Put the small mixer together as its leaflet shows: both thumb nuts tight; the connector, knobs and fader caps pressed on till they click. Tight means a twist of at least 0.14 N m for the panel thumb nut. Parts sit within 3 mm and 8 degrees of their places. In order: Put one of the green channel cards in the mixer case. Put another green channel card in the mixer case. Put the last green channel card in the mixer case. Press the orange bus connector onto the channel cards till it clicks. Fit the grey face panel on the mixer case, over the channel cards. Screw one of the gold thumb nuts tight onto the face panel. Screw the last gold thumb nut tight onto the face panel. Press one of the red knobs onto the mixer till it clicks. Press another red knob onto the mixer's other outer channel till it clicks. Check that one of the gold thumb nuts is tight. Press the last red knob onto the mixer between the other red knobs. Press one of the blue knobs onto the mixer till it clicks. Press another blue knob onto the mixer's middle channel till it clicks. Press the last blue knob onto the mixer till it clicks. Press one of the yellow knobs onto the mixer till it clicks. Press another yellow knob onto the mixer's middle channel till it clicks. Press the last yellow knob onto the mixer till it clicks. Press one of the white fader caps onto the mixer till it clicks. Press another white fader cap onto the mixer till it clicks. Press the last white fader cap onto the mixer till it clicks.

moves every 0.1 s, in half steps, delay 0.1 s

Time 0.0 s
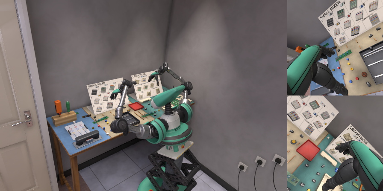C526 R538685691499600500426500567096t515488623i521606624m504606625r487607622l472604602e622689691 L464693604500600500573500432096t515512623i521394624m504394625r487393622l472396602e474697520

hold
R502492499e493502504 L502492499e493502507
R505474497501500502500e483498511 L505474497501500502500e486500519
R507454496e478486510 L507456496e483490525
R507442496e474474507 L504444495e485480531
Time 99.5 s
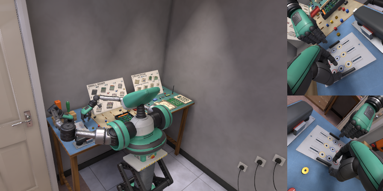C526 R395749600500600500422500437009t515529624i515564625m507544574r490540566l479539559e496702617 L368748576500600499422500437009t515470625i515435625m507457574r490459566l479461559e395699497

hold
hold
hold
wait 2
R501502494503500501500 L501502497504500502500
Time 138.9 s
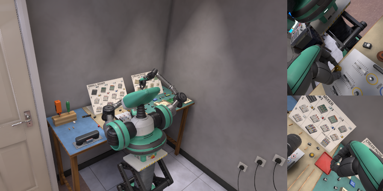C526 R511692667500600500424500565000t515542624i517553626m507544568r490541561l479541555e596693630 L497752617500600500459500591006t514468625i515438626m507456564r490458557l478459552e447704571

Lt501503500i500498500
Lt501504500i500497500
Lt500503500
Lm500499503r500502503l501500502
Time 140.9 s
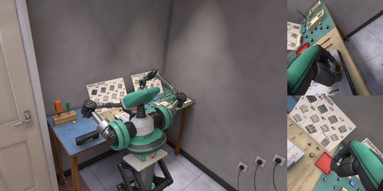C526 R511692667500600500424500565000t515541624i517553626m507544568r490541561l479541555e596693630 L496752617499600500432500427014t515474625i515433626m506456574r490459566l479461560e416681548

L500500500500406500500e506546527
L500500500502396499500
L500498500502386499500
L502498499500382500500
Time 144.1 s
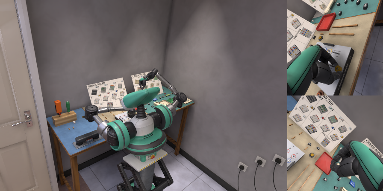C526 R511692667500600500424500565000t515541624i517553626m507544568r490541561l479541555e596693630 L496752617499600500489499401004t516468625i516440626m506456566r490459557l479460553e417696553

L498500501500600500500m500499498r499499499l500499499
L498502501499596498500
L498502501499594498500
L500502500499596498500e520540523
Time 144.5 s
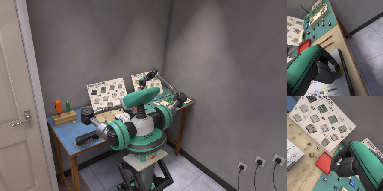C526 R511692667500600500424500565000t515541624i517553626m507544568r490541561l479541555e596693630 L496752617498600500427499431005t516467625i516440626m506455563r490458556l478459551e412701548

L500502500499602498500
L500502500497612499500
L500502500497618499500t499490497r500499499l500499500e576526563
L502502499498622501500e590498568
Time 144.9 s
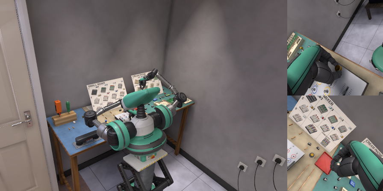C526 R511692667500600500424500565000t515541624i517553626m507544568r490541561l479541555e596693630 L496752617499600501400499495004t517466625i516439626m506455563r490458556l478459551e419709555

L501502497498622501500e599472565
L499502498498618501500e605466559
L499500498498600501500
L499502498498572504500
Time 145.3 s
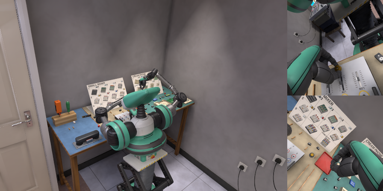C526 R511692667500600500424500565000t515541624i517553626m507544568r490541561l479541555e596692630 L497752617501600501429500570004t516467625i515439626m506455563r490457556l478458551e437706567

L497500499498544504500
hold
L498502501498506501500
hold
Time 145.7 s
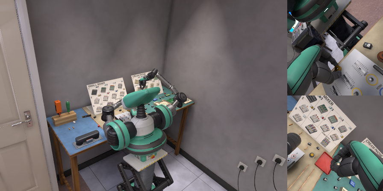C526 R511692667500600500424500565000t515541624i517553626m507544568r490541561l479541555e596692630 L497752617500600500458500591005t516467625i516439626m506455563r490457556l478458551e447705571

hold
Lt500492497i502512496
Lt500497499i501505499
L497500499t500501500i500499500
Lt500501500i500499500
Lt500502500i500499500
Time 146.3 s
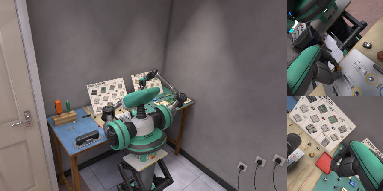C526 R511692667500600500424500565000t515541624i517553626m507544568r490541561l479541555e596692630 L497752617500600500459500591007t516468624i515438627m506455563r490457556l478458551e447705571

Lt500502500i500498499
Lt500505500i499495499m500500501r500500501l500500501
Li499494499m500502504r500502504l501502503
Li500497500m500503505r500501503l501503504
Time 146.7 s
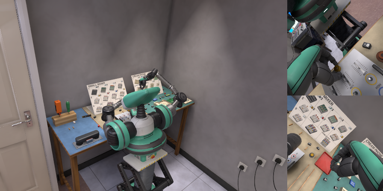C526 R511692667500600500424500565000t515541624i517553626m507544568r490541561l479541555e596692630 L496752617500600500459500591012t515472624i515434626m506455564r490457556l478458552e447705571

Lm500500505r500502506l500501504
L500500500500498500500i500501500m500500503l500500503
L500500500500486500500i500502500m500500502r500500504l500500503
L500500500500470500500m500500502r500500502e473496491
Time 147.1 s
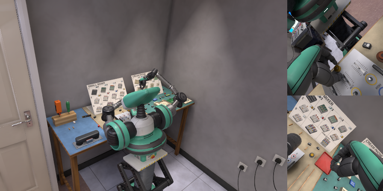C526 R511692667500600500424500565000t515541624i517553626m507544568r490541561l479541555e596692630 L496752617500600500458500591014t515473624i515432626m507457569r490460563l478460556e447705571

L500500500500438500500m500500502r500500502
L498500501500410500500m500500502r500500502l501500501
L497500499502390499500m500500502l501500501e394504447
Ri500498499 L497498499502382499500m500500502r500500501
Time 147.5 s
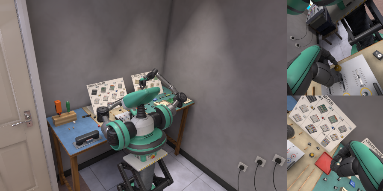C526 R511693667500600500424500565000t515541624i517553626m507544568r490541561l479541555e596693630 L497753617499600500421499561013t513473624i515433626m507457571r490460565l478460558e437706567

L496498498501378497500m500500502l500501501e403478432
L495498496501378497500t508501501
L496498498501386497500
L499498498501396497500t501500500i499501499e462428453
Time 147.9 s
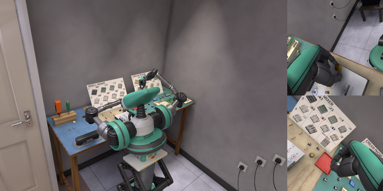C526 R511692667500600500424500565000t515542623i517553626m507544568r490541561l479541555e596692630 L496752617499600500401499483013t516473624i515433626m507457574r490460566l478461560e418702555

L501498502502406499500t499500500e491398468
L503498501502416499500e516384480
L502496499502422499500
L500498496501422497500e521454499
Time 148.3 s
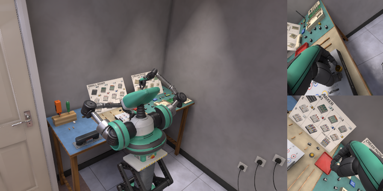C526 R511692667500600500424500565000t515542623i517553626m507544568r490541561l479541555e596693630 L496753617499600500431499428013t515473624i515434625m507457574r490460566l478461560e416684548

Re500500500 L501500497499414498500e503522515
L500500500499402498500e506550532
Ri500497499 L499498503500392500500
L500498500500384500500
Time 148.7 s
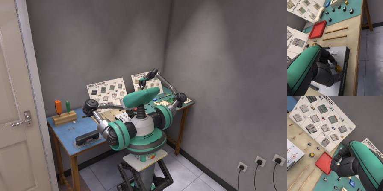C526 R511693667500600500424500565000t515542623i517553626m507544568r490541561l479541555e596693630 L496753617500600499485499401013t515473624i515434625m507457574r490460566l478461560e418682550

Ri501497499 L503498498501382502500
L502500496501384502500e576546565
L501500497499406503500e559566555
L498502497498434501500
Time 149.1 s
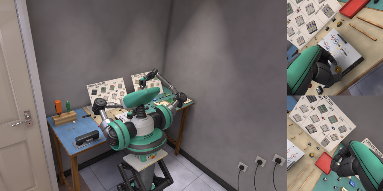C526 R511692667500600500424500565000t515542623i518553625m507544568r490541561l479541555e596693630 L496752617501600501560501420013t515473624i515434625m507457574r490460566l478461560e431685562

L498502497498464501500
L501500497498484501500
Ri500497499
hold
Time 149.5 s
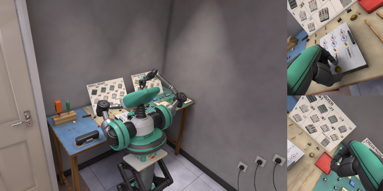C526 R511692667500600500424500565000t515542623i518553625m507544568r490541561l479541555e596693630 L496753616500600501577501436013t515473624i515434625m507457574r490460566l478461560e437692566

hold
Lt500496500i501503500
Lt500495500i501504500
Lt500495500
Lt500501500i500503500
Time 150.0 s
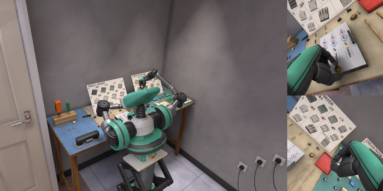C526 R511692667500600500424500565000t515542623i517553625m507544568r490541561l479541555e596693630 L496753616500600500576501436008t515470625i516436625m507457574r490460566l478461560e438692567

Lt500501500i500503501
Li500504500
Li500505500
Lt500495499i500504499
Lt500492498i501506498m500500498r500500497l501499498
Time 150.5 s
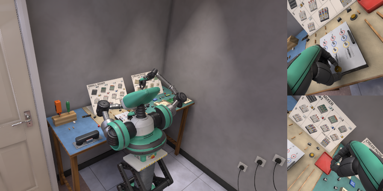C526 R511692667500600500424500565000t515542623i517553625m507544568r490541561l479541555e596693630 L496753616500600500576501436008t515471625i515440626m507457574r490460566l478461560e437692567

Lm500500497
L500498500500506500500t500492498i501508497m500500497r500500497l501499497
L500498500500518500500t501492498m500500497r500500497
L500498500500540500500m500500497r500500497l500500498e464516485
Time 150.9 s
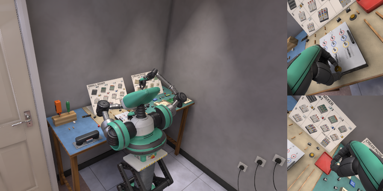C526 R511692667500600500424500565000t515542623i517553625m507544568r490541561l479541555e596693630 L496753616500600500575501433006t515470624i516440625m507457571r490460563l479460557e437692566

L500500500500570500500m500500497r500500497l500500498
L498500501500596500500t500492498i501509498m500500497r500500497l500500498
L500498500500614500500t500491498m500500497l500499498
L500498500500618500500t499490497i501510497m500500497r500499498l500499498
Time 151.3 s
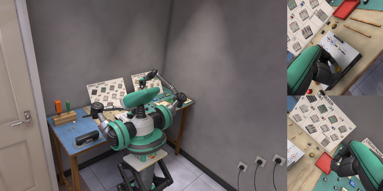C526 R511692667500600500424500565000t515542623i517553625m507544568r490541561l479541555e596693630 L496753617499600500531500405005t516469624i516441626m507457567r490460559l478460554e427694561

L500500500502614499500t499489497i502511496r500499498l500499498e432514439
L498500501501608497500t499489497i502513496m500499498l500499498
L498500501499602498500r500499499
L498500501499598498500i502512496m500499498r500499499
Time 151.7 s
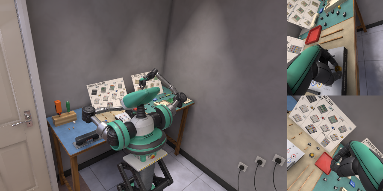C526 R511692667500600500424500565000t515542623i517553625m507544568r490541561l479541555e596693630 L496753617499600500455500411005t517468624i516440626m507456564r490459557l478458552e414696550

L498500501499594498500t498489497r500499499
L498500501499594498500
L500502500499598498500e528564529
L500502500498606501500
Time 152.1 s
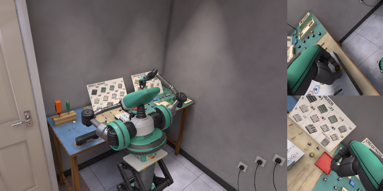C526 R511692667500600500424500565000t515542623i517553625m507544568r490541561l479541555e596693630 L496752617499600501410500457005t517467624i515440626m507455562r490458556l478458551e413704549

L500502500498614501500
L500502500497620499500t497491497r499499499
L501502497497624499500e592482569
L501502497498620501500e599458565
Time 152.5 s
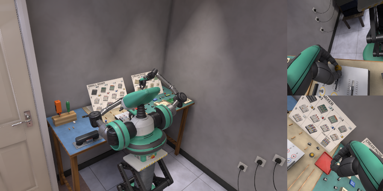C526 R511692667500600500424500565000t515542623i517553625m507544568r490541561l479541555e596692630 L497752617500600501406500534004t516467624i515439626m507455562r490457556l478458551e425713559

L499500498499614503500e599448553
L500498500497590502500e589462538
L500500500497562502500
L498500501499532503500
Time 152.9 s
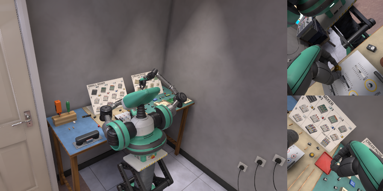C526 R511692667500600500424500565000t515542623i517553625m507544568r490541561l479541555e596693630 L497752617501600500450500587004t515467624i515439626m507455562r489457556l478458551e442705570

L497500499
L498500501499502503500
L498500501498500501500
hold
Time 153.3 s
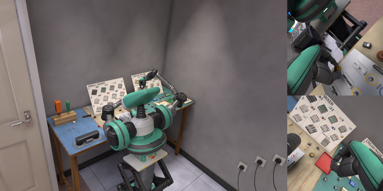C526 R511692667500600500424500565000t515542623i517553625m507544568r490541561l479541555e596693630 L497752617500600501459500591004t515467624i515439626m507455562r489457556l478458551e446704571

Lt499495499i501509498
Lt500499500i500501500
Lt500501500i500499500
Lt500502500i500499500
Lt500502500i500499500
Lt500503500i500498499
Lt500506500i500495499m500501503r500502502l500501502
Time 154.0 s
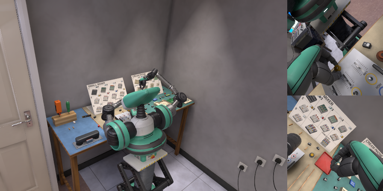C526 R511692667500600500424500565000t515542623i517553625m507544568r490541561l479541555e596693630 L497752617500600500459500591008t515469624i515436626m507455562r489457556l478458551e447704571

Lt500506500i500496499m500501504r500501504l501502503
Lt500506500i500498500m499501508r501503505l501502506
Lt500502500i500501500m499501507r500501506l500501504
Rt500504499 L502498499500494500500m500500505l500500502
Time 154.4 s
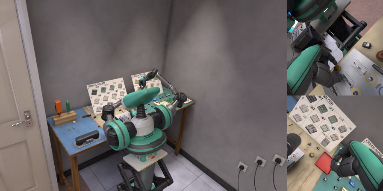C526 R511692667500600500424500565000t515542623i517553625m507544568r490541561l479541555e596693630 L496753617500600500459500591016t515475624i515432625m506457569r490460561l478460556e447704571

L500498500500480500500t501498500m500500502r500499503l500500502
L500500500500458500500m500500502r500500502e464500488
L498500501500426500500t500498500m500500502r500500502
L497500499500400500500l501500501e406500458
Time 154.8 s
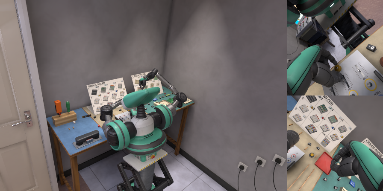C526 R511692667500600500424500565000t515542624i517553625m507544568r490541561l479541555e596692630 L497753617499600500442500581014t515474624i515433625m506457573r490460565l478461558e443704570

L497500499502386499500m500499501r500500501l501500501
L497498499502380499500e398484435
L497498499501378497500t501500501
L499498498502382496500e429448434
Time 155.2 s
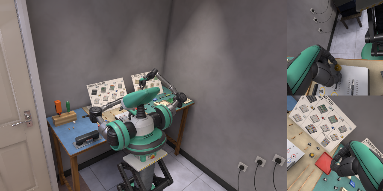C526 R511692667500600500424500565000t515542624i517553625m507544568r490541561l479541555e596693630 L496753617498600500401498516013t514473624i515432626m506457574r490460566l479461559e425703560

L500498500502394496500
L500498500501404497500e481410460
L500498500501412497500
L502496499502420499500
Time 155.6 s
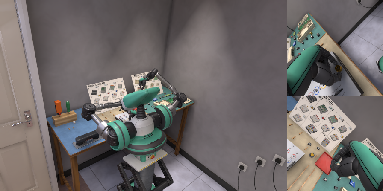C526 R511692667500600500424500565000t515542624i517553625m507544568r490541561l478541555e596693630 L496753617499600499416499446013t515473625i515433625m506456574r490460566l479461559e415690550

L502498496502426499500e538406489
Rt500503499 L501498497500424500500e524458501
L501500497499416498500e505516516
L500500500501408497500e511528528
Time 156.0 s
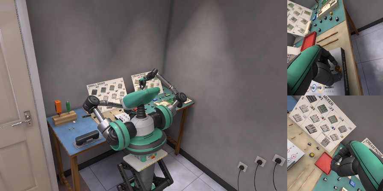C526 R511692667500600500424500565000t515542624i517553625m507544568r490541561l479541555e596693630 L496753617499600500455499411013t515473625i515433625m506456574r490460566l479461559e420673547

L501498502502396499500
L501498502500386500500
L503498501500382500500e580506560
Re498500501 L501500497498386501500e566556565
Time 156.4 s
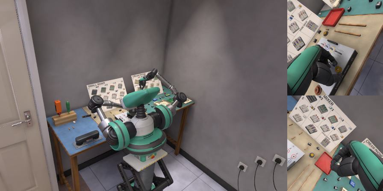C526 R511692667500600500424500565000t515542624i517553625m507544568r490541561l478541555e596692630 L496753617501600500526500403013t515473625i515433625m506456574r490460566l479461559e427676555

L500502496498406501500e547582558
L498502497497434502500e531574540
L498502497497464502500
hold
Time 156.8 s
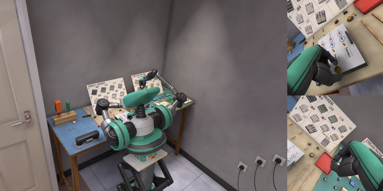C526 R511693667500600500424500565000t515542624i517553625m507544568r490541561l479541555e596693630 L496753617500600501574500433013t515473625i515433625m506456574r490460566l479461559e436688565

hold
L501500497500500500500
hold
L500500500
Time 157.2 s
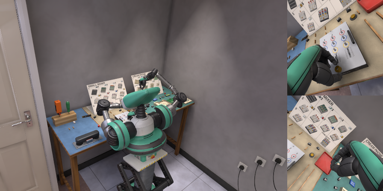C526 R511692667500600500424500565000t515542624i517553625m507544568r490541561l479541555e596693630 L496753616500600500576500435013t515473625i515433625m506456574r490460566l479461559e438689566

Lt500495500i500504500
Rt500502499 Lt500494500i500505500
Lt500494500i500505500
Lt500499499i500505500
Li500505500
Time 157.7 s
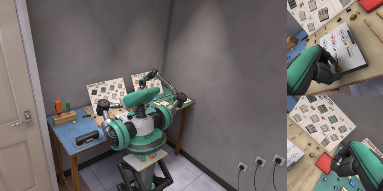C526 R511692667500600500424500565000t514542623i517553625m507544568r490541561l479541555e596693630 L496753616500600500576500435007t515470625i515438626m506456574r490460566l479461559e438689566

Lt500495499i500502500
Lt501489498i501505498m500500499r500500499
Lt501485496i501509496m500500497r500500497l500500497
L500500500500504500500t501484496i502511496e496512500
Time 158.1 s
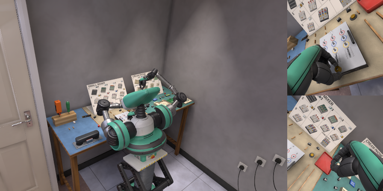C526 R511692667500600500424500565000t514541623i517553625m507544568r490541561l478541555e596693630 L496753616500600500576500435006t515469625i515440626m506456574r490460566l479461559e438689566

L498500501500518500500t501486496m500500497r500500497l501500497e483522496
L498500501500540500500m500500497r500500497l501499498e462528486
L498500501500570500500m500500497l501499498e438536471
L498500501500596500500m500500497r500500497l500500498
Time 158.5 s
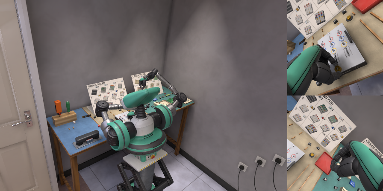C526 R511692667500600500424500565000t514541623i517553625m507544568r490541561l479541555e596693630 L496753616500600500567500426005t515468625i516440625m507456570r490460562l479460556e434693565

Rt500503499 L498500501500614500500m500500497l500500498
L499500503500620500500m500500497r500499497l500500498
L499500503502618499500
L499500503502612499500m500500497r500499498l500499498
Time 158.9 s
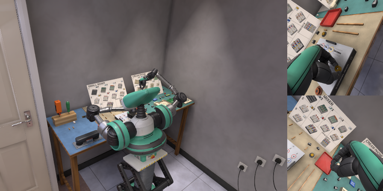C526 R511692667500600500424500565000t514542623i517553625m507544568r490541561l479541555e596693630 L496753617499600499501499400005t515468625i516440625m507456566r490460559l479460553e419698555

L499500503502606499500
L499500503501602497500
L499500503501600497500m500499499r500499499
L501502502499600498500
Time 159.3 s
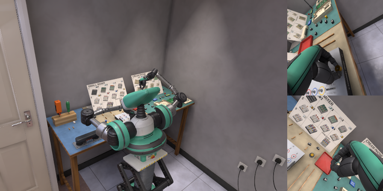C526 R511692667500600500424500565000t514542623i517553625m507544568r490541561l478541555e596693630 L496753617499600500433499426005t516468625i516440625m507456563r490459557l478459551e412702548

Rt501504499 L502502499499604498500
L502502499499610498500r499499499l500499500e550528548
L502502496500618500500
L502502496498622501500e585496569
